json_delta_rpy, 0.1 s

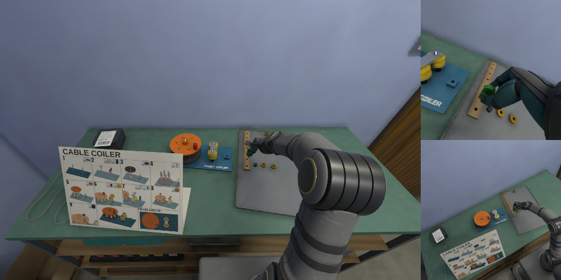R 556 -30 111, 10 33 -94, 95 -30 0, 3, tips 13 27 104, 14 49 106, 6 37 55. Base. Camera 23 157 675, 74 -1 -67, -2 -100 0

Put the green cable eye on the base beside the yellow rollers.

{"arm": {"position": {"x": 1.1, "y": 4.3, "z": 9.1}, "rotation": {"roll": -0.1, "pitch": 0.1, "yaw": -3.4}, "grip": 0.00, "middle": {"middle_x": 0.0, "middle_y": 0.1, "middle_z": -1.2}}}
